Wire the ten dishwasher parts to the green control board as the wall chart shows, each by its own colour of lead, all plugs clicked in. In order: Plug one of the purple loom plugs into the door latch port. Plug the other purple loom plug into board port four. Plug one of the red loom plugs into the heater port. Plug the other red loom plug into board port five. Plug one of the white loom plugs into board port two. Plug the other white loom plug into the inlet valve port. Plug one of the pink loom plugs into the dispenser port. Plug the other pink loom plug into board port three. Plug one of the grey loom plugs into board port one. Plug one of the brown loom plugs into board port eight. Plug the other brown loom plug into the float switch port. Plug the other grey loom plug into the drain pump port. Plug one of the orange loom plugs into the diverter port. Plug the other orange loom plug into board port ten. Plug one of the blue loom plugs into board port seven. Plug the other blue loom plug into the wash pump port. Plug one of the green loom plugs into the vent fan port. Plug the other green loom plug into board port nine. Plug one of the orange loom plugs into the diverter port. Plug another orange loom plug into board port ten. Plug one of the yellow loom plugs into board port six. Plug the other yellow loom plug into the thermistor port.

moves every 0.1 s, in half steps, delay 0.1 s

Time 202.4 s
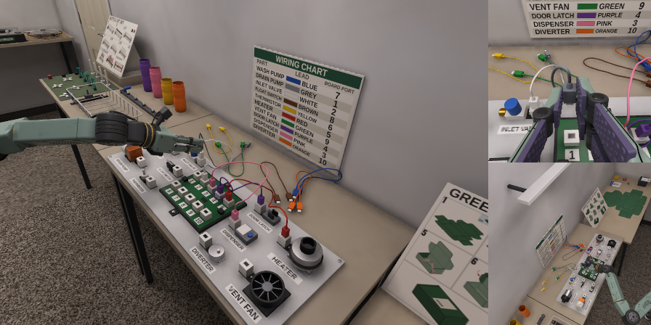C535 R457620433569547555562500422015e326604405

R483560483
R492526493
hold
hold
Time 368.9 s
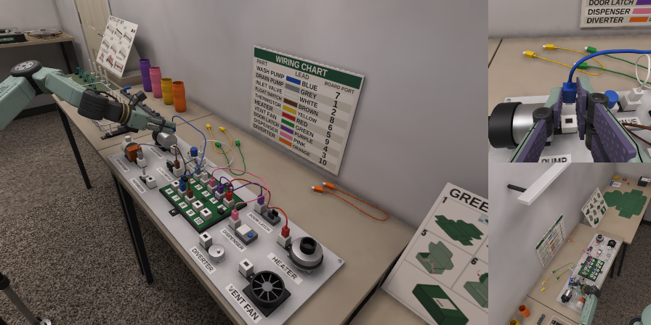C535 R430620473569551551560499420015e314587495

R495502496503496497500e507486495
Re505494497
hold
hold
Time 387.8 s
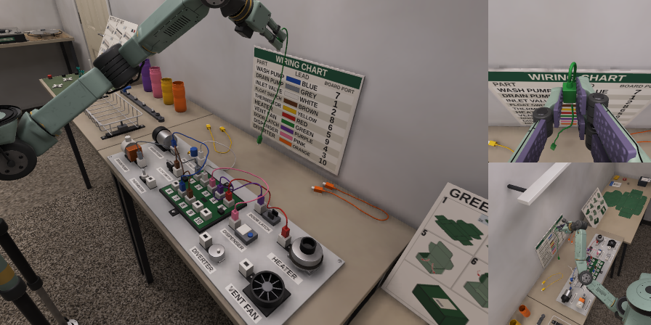C535 R521544459563554555566500425015e411562446

R519498487
R502498501
hold
hold
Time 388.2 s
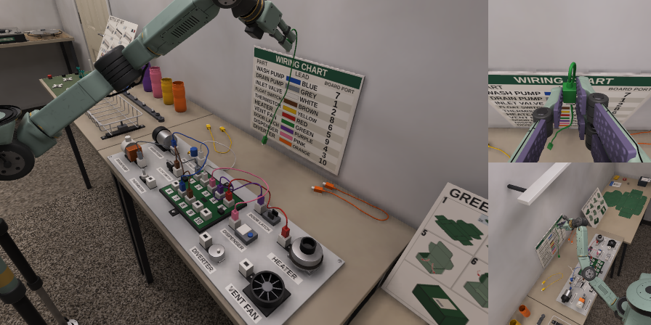C535 R523544457564554555566500425015e412562443

hold
B499497500
B497492500
B495485500
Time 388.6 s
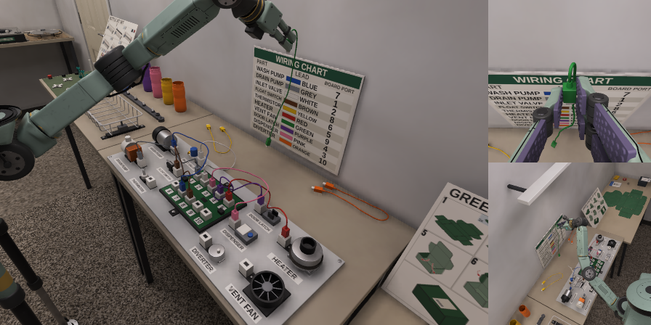C535 R523544456564554555566500425015e412562442

B494479500
B493474500
B492470500
B490466500
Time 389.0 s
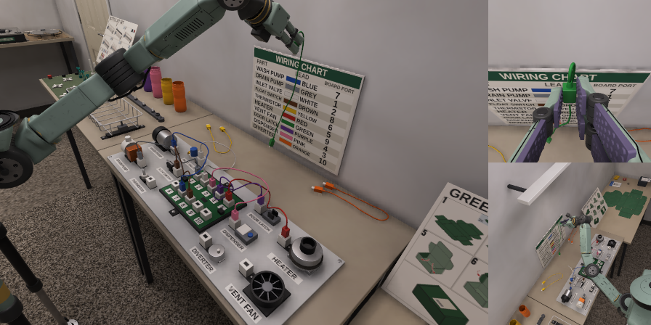C535 R527544448564554555566500424015e415562435

B489462500
B488459500
B487457500
B487456500
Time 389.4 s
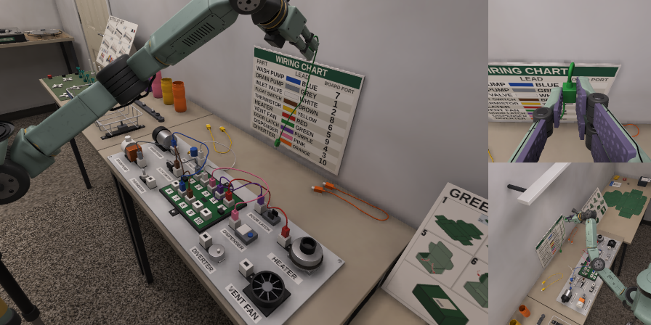C535 R534544433564554555566500424015e422562421

B487455500
B488456499
B487457499
B488459500
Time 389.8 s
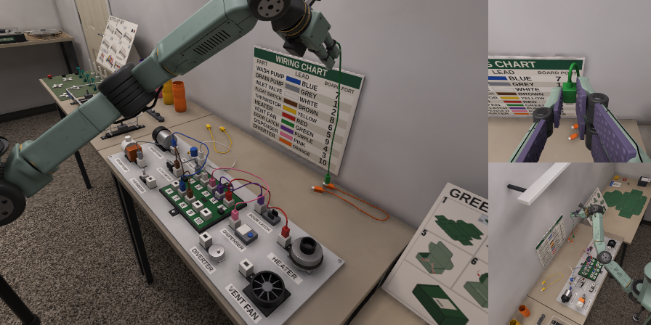C535 R543544415564554555565500424015e430562404

B489462500
B490465500
B491469500
B492473500
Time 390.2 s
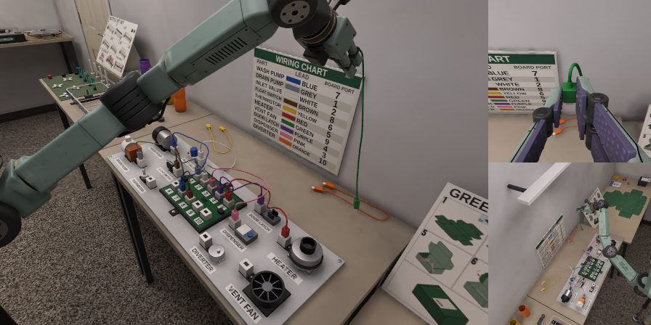C535 R549544401564554555565500424015e437562388

B494479500
B495484500
B497490500
hold
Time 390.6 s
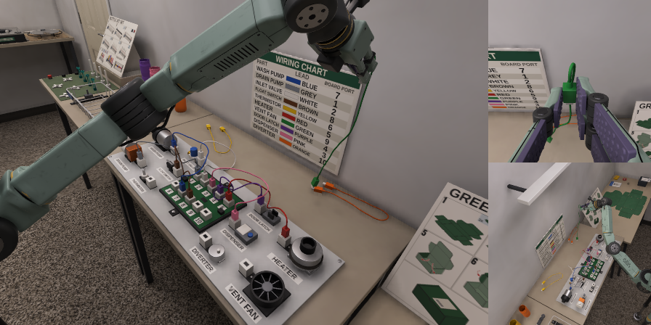C535 R553544393564554555566500424015e441562379

hold
hold
hold
hold
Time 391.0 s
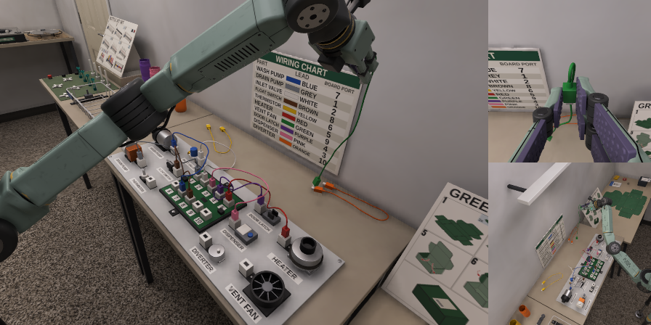C535 R553544393564554555565500424015e442562379

hold
hold
hold
hold
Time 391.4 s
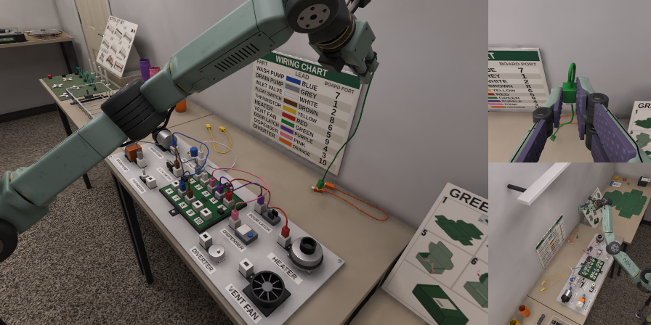C535 R553544393564554555565500424015e442562379

hold
R497544500
R490588496501502498500
R471604485
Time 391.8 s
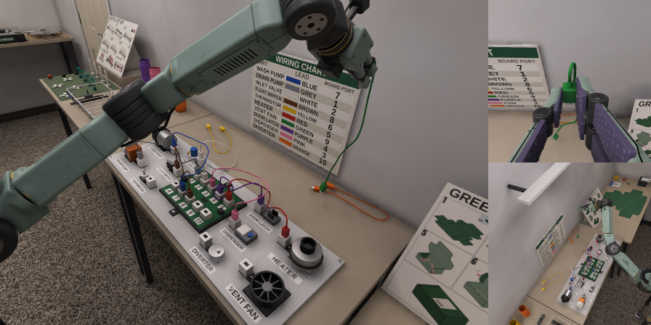C535 R552549392564553555565500424015e442564381

R448586468500502500500
R427564447500502500500
R418552439500502500500
R416554434
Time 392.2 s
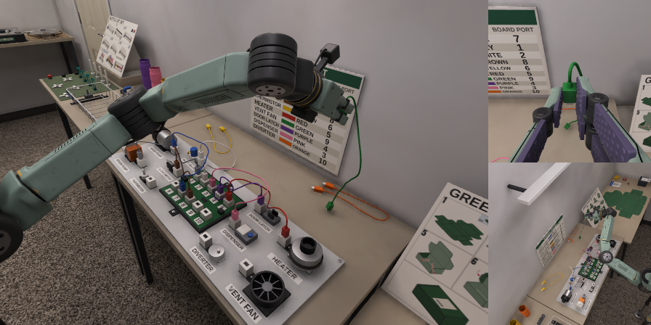C535 R539567383567551555564500423015e434574400

R419560437500500500500e485526529
R424568441e492532525
R430572446500502500500e487516521
R431576448e481496515
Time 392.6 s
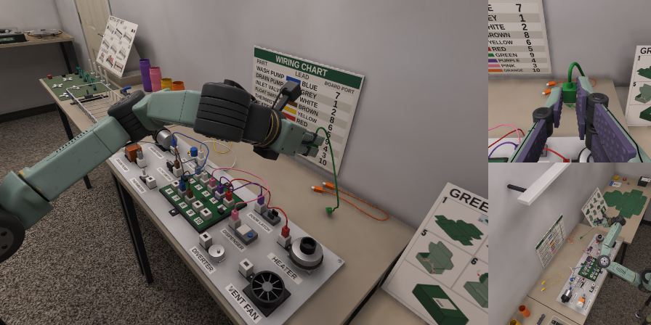C535 R524580371568549554563499422015e430578405

R430578446502500501500e486494509
R434580448502500501500e489486504
R436586449500502500500e497496500
R440590453e504504498
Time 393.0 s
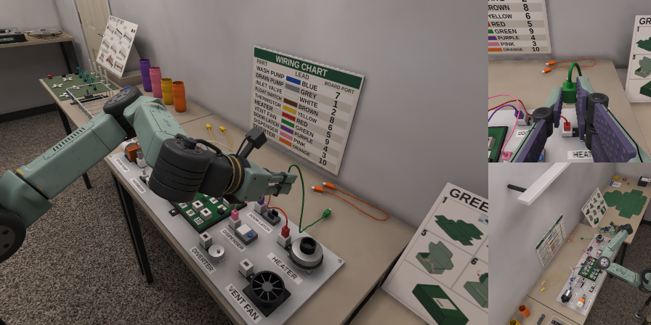C535 R510596360569548554562500422015e428577407

R446594458500502500500e508496491
R449600461e515498486
R451596462e524508481
R452596461500500500500e529502473
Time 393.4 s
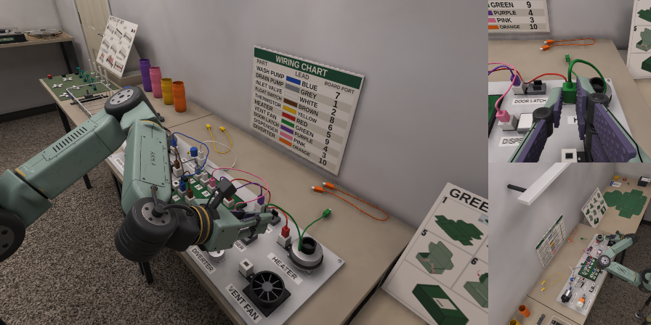C535 R501613353570547554561500421015e429576405

R457592465e532502470
R472556478
R488522492
hold
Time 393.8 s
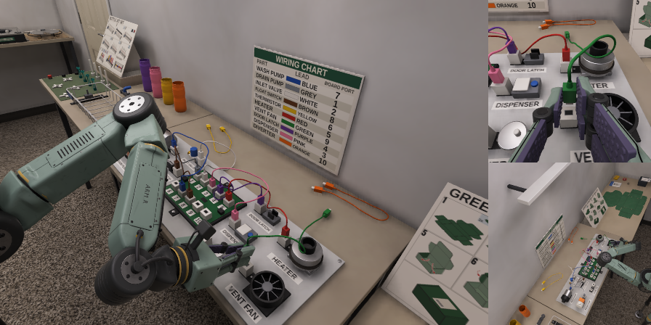C535 R494628347570546554561500421015e436578400

hold
R502500501500502500500
hold
hold
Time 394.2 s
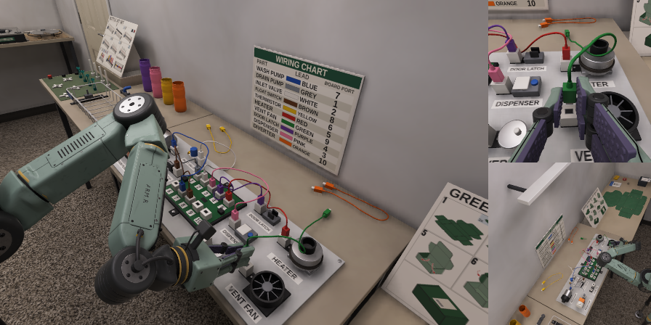C535 R494628347570547554561500421015e435578400

hold
R501514498499496502500
R501526498
R501526498499496502500e511504491
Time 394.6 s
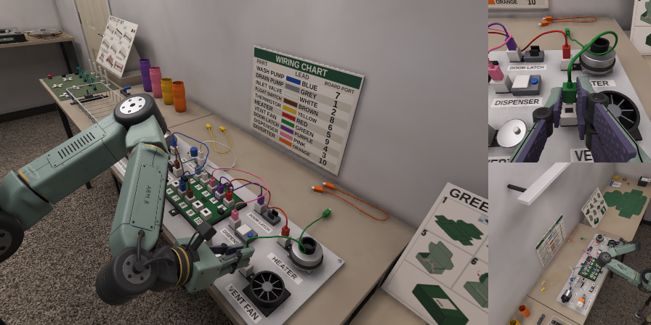C535 R494631347569547554562500422015e437580400

R500518500e504488490
R498512499e501480490
R498510499e499482492
R500512500e500492497
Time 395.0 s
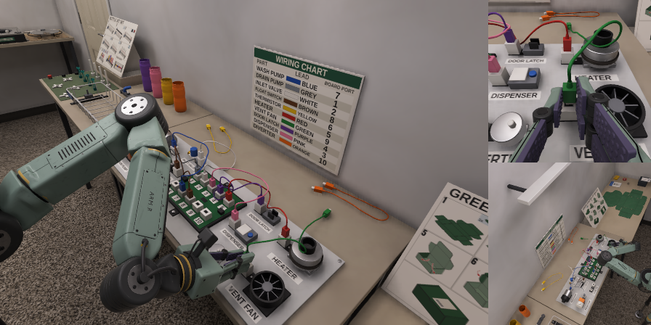C535 R494634347569548555563500422015e437578398

R502516501500500503500
R502520501498500506500
R503526503493500508500
R503524503
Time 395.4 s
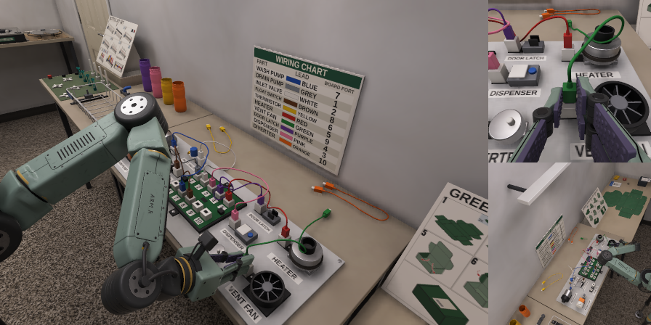C535 R494635347568548555563500422015e438577397

hold
hold
R502506501498502506510
R502500501498502506511
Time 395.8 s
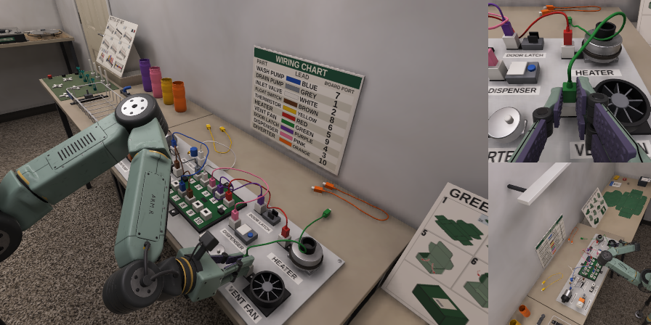C535 R494637347568550554563500422017e437578398

R503496503497500503500
hold
hold
R495496496
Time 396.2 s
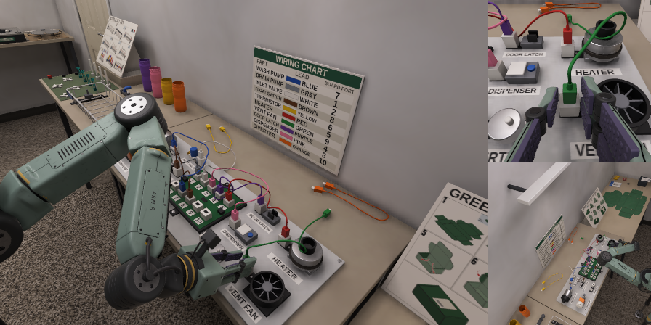C535 R494636347567551554563500422026e437578399

R470478474
R448456457500502503504
R457434465495506514500
R484422488492508527500
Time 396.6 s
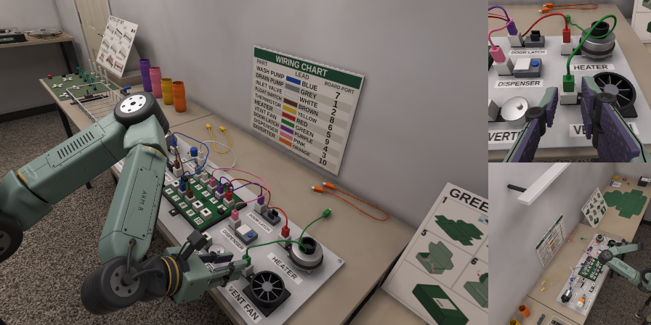C535 R487630341567553553562501421029e438576396

R500412503488512535500
R508414507488516535500
R522422514487516533500
R539438526487516533500
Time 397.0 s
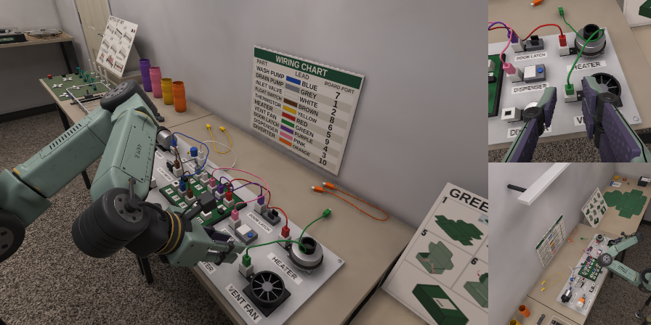C535 R487613341557571542553507415030e430571402

R558462537485518532500
R569482542486518531500
R574494546485518529500
R574498543485520529500e520532499
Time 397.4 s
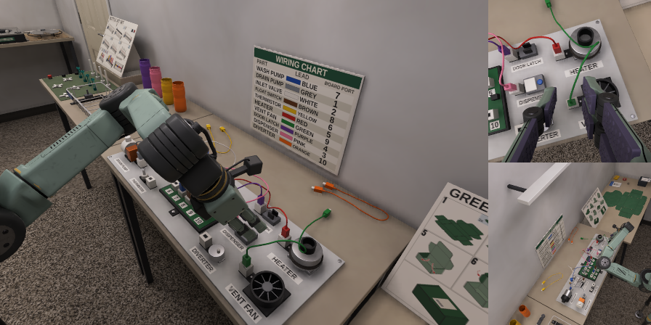C535 R499606349542587527540509409030e427574407

R572498545483520528500e528530490
R571500544483520528500
R544500528490512518500
hold
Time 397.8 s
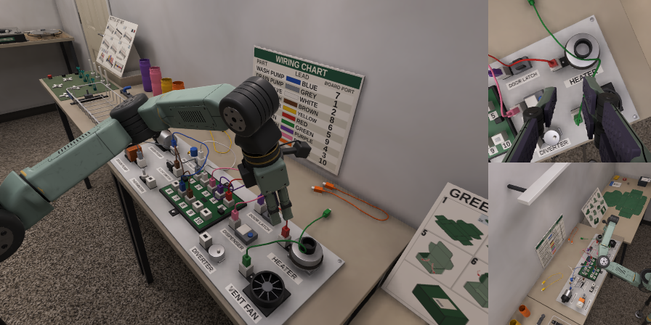C535 R514606358525596511526504404030e432580405

R500500500
hold
hold
hold
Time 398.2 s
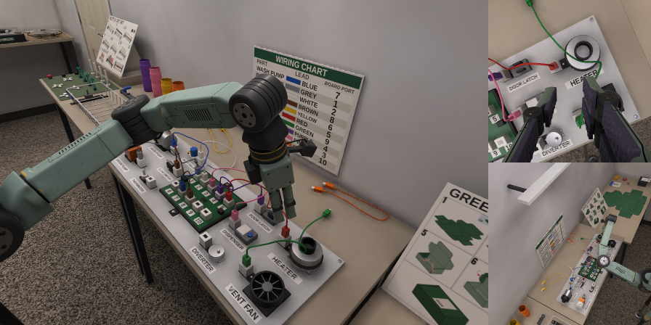C535 R514606359525596511525504403030e433580404

B504500500
B516500500
B533500500
B547501500
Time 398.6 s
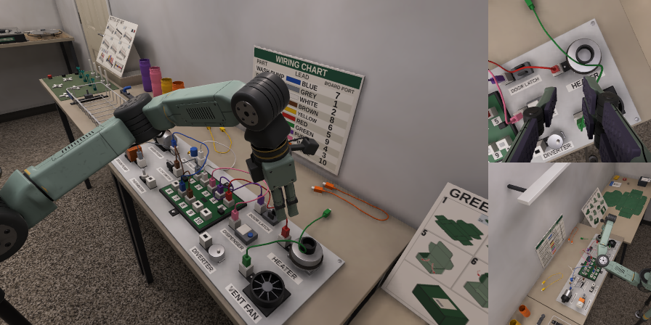C535 R518605362525596511525505403030e437580408

B555501500
B554500500
B546500500
B531500500
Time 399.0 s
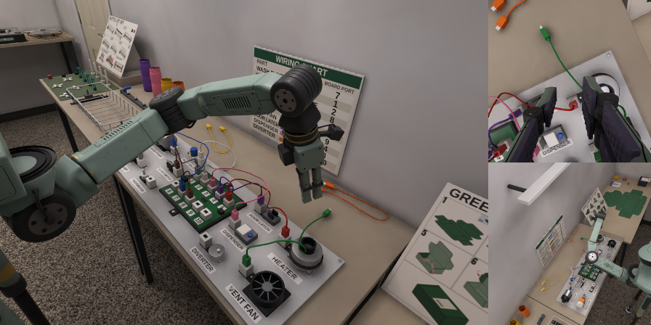C535 R533606376525596511526504403030e450580419

B513500500
R495494496
hold
hold
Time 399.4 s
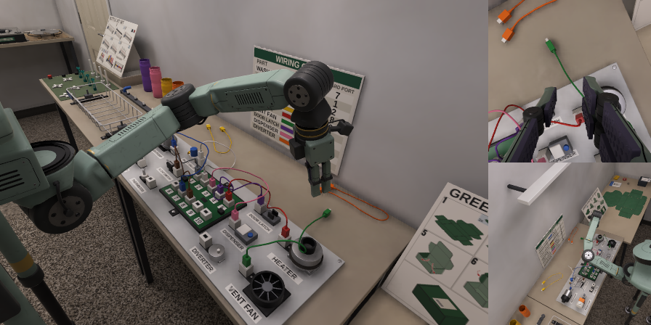C535 R537605379525596511525504403030e456580425

hold
hold
hold
R500498500510538504500
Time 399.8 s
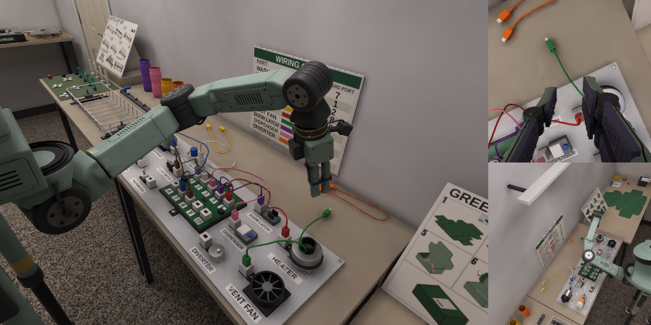C535 R537606379525596511525504403030e456580424

R500498500520576507500
R500498500525596511500
R500500500526598512500
R500500500526598512500
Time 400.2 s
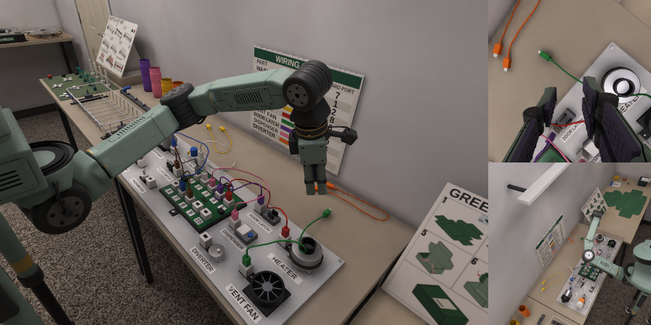C535 R537605379525596511467519408030e456580424

R500500500526600510500e502506501
R500500500526598510500
R500500500526598510500e494490500
R500500500525596511500e489476501
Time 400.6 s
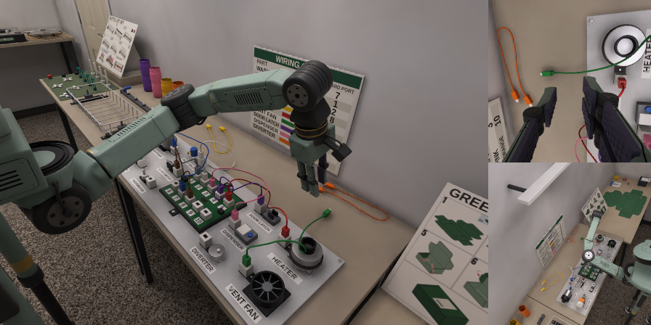C535 R537605379525596511415528455030e456579424

R500500500525598511500
R500500500525598511500
R506502505526592510500
R530500529529570507500
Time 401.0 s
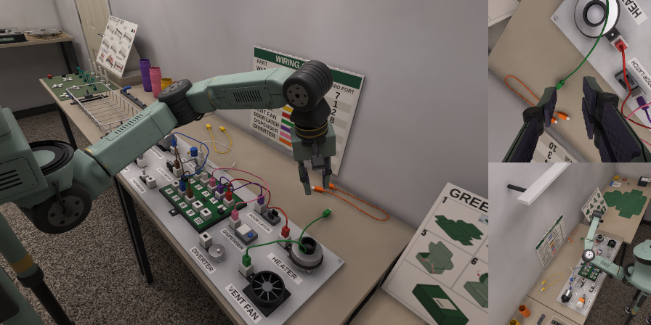C535 R537605379525596511404523516030e455577424

R556502555530544500500
R566520564530530497500
R560542558531526498500
R544570541531526498500
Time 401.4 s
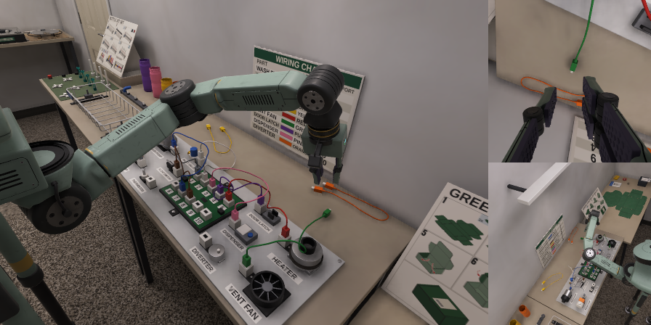C535 R548608389529593522415515550030e457577422

R526592522531524498500
R514608512528522498500e505542512
R511604509524518500500e506544511
R506568505513510501500
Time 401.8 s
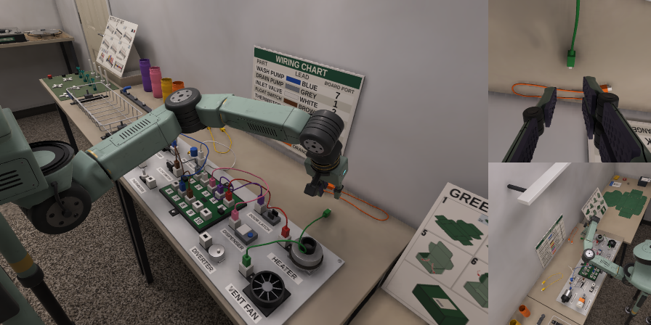C535 R553629395534587537425501566030e459585424

R502526501
hold
hold
R530524511497502503500
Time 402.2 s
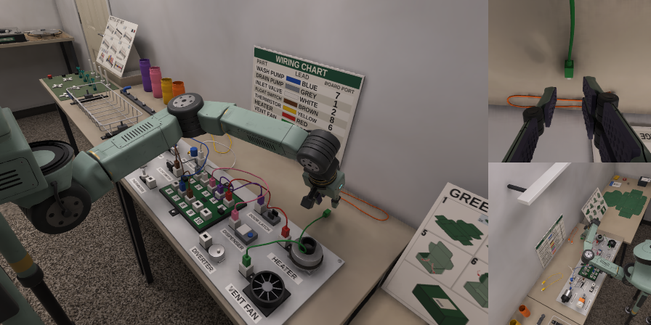C535 R554633395535586538426500568030e459586424

R555546522492504506500
R546548517
R519532509
R500514500
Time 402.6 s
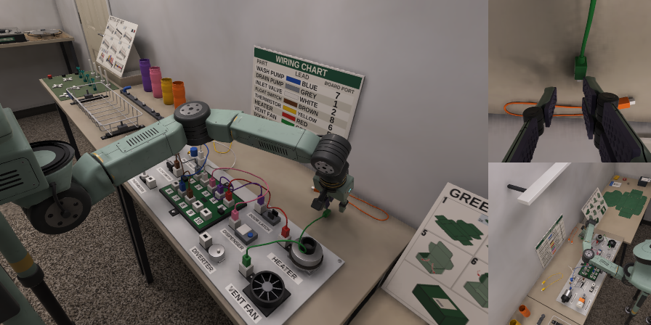C535 R562641398532588534427500569030e463591421

R496504502
R495502506500500500500
R492502509
R491504511
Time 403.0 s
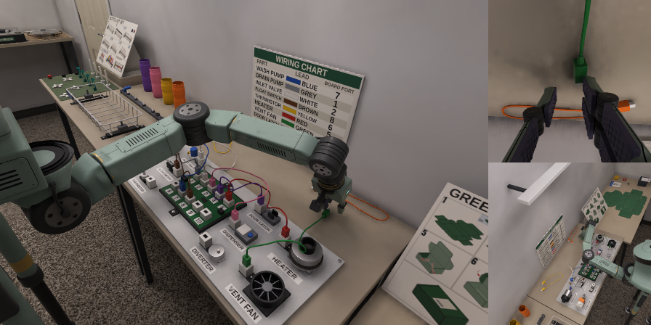C535 R560641399533588534428500569030e462591422

R491506511
R492508509
R495504506
R496486505
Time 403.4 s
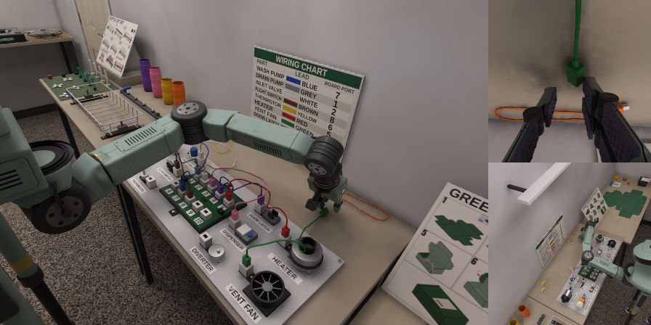C535 R558643401533588534428500569030e460592424

R494466500
R479456487
R465458477
R472472483
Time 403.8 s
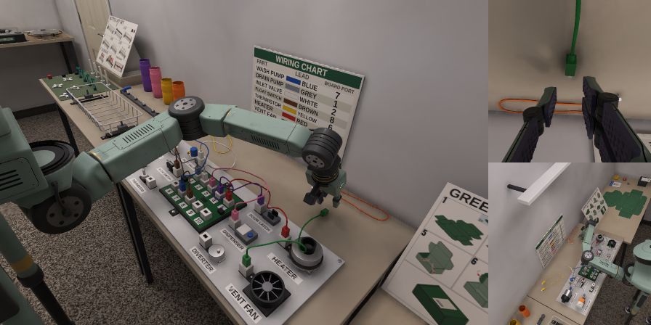C535 R556636399533588534428500569030e459589425

R490490494
hold
hold
hold
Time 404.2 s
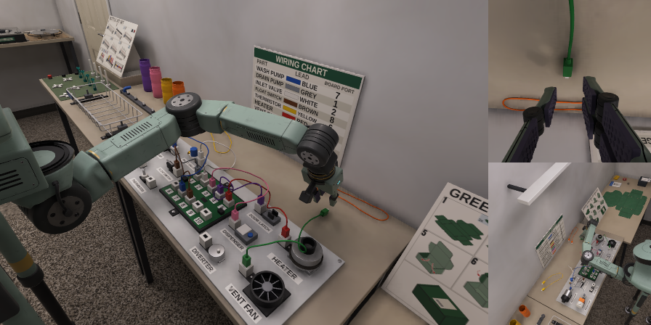C535 R553633398533588534427500569030e457586426

hold
hold
hold
R500500497
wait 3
R500512500493506508497
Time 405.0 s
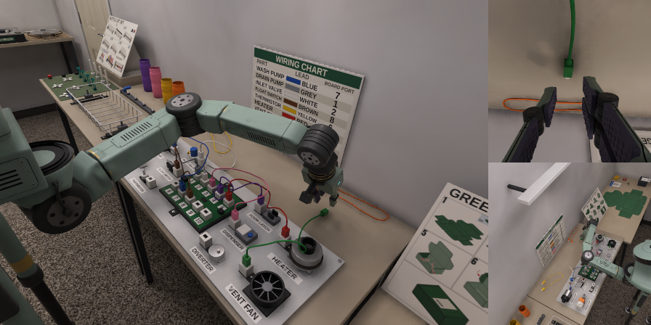C535 R553634397533588534427500569030e458586425

R501526498487510515500
R501536498484510518500
R501540498487508515500
R500538500
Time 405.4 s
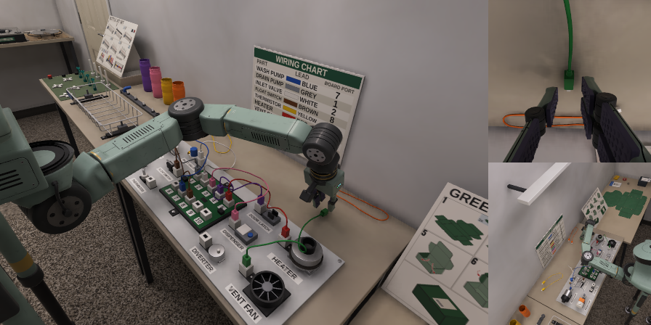C535 R553640397525594524432499573027e459591425

R500532500
R500518500
hold
hold
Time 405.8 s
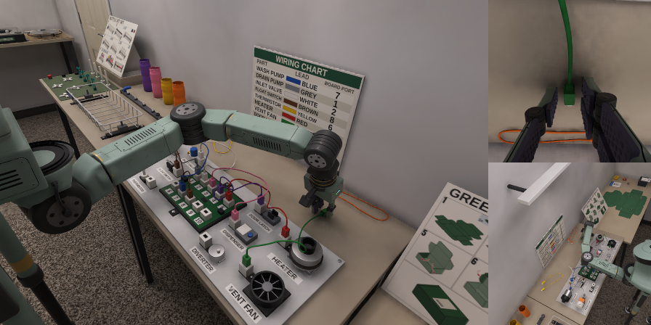C535 R553644397524594523432499574027e459593426

R500500500500500500473
hold
hold
hold
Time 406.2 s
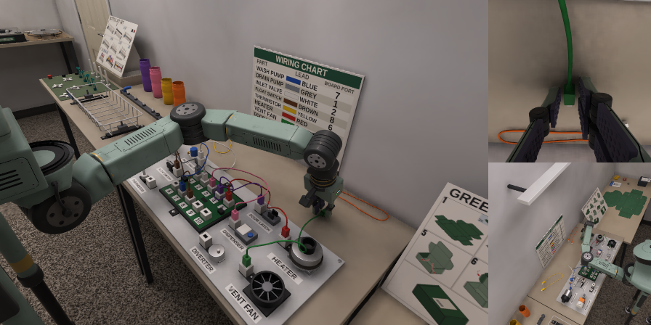C535 R553644397524594523432499574017e459593426

hold
hold
R500494500497500500500
R502460501489500509500
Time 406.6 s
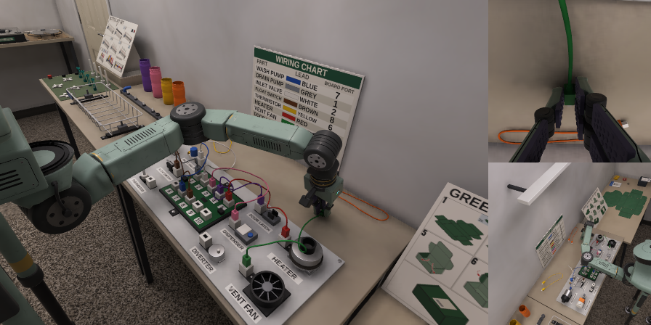C535 R553644397524595522433500574012e459593426

R502430504484500518500
R502440501487502515500
hold
R500500500
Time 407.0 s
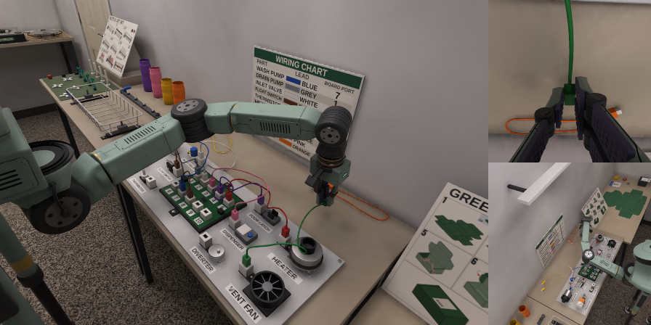C535 R554634397516598514433500574012e461589422

hold
R500496500500496500500
R499484504500482500500
R496468507502468501500e508488485
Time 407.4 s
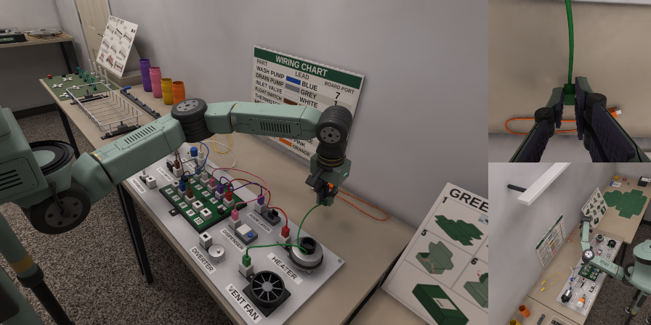C535 R554634397516598514431500573012e461589422

R495456509502462501500
R496454507500460500500
R495456509501460498500
R495456509503458500500
